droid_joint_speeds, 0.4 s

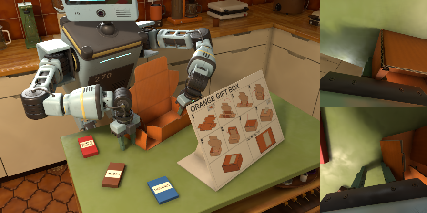R joints 116 40 -89 98 90 -89 -126, 523 -192 14, -2 3 -100, -7 100 3, 43. L joints 129 24 -111 81 -56 90 54, 490 130 19, -44 -3 -90, 6 -100 0, 10. Torso joints 384. Base. Camera 1363 -688 762, -67 53 -51, 63 77 -2

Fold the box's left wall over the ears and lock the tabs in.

[-0.21, 0.29, 0.30, -0.01, 0.42, 0.38, -0.34, 0.59, -0.02, -0.01, -0.01, -0.01, -0.01, -0.01, -0.01, 0.93, 0.008, 0.000, 0.000, 0.000]
